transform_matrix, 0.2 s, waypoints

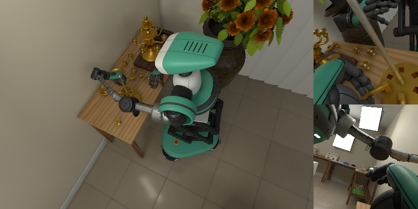R 249 -59 881, -20 78 -59, 24 62 74, 96, tips 15 -12 123, 21 106 124, 4 106 125, -13 107 122, -28 104 102. L 518 -28 868, -16 0 -99, 71 69 -12, 6, tips 15 -36 124, 24 -57 125, 6 -57 125, -10 -43 56, -22 -42 51. Base. Camera -24 602 2022, 20 -41 -89, -96 -27 -9
right matrix: -0.950 0.239 -0.202 0.249 -0.009 0.623 0.782 -0.059 0.313 0.745 -0.590 0.881; gripper: 0.096; thumb: 0.015 -0.012 0.123; index: 0.021 0.106 0.124; middle: 0.004 0.106 0.125; ring: -0.013 0.107 0.122; little: -0.028 0.104 0.102
left matrix: -0.682 0.713 -0.162 0.518 0.723 0.691 -0.003 -0.028 0.110 -0.119 -0.987 0.868; gripper: 0.006; thumb: 0.015 -0.036 0.124; index: 0.024 -0.057 0.125; middle: 0.006 -0.057 0.125; ring: -0.010 -0.043 0.056; little: -0.022 -0.042 0.051
base: 0.000 0.000 0.000

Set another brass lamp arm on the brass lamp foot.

left matrix: -0.683 0.713 -0.162 0.518 0.723 0.691 -0.003 -0.028 0.110 -0.119 -0.987 0.866; gripper: 0.000; thumb: 0.016 -0.053 0.118; index: 0.022 -0.049 0.122; middle: 0.006 -0.048 0.121; little: -0.021 -0.041 0.051
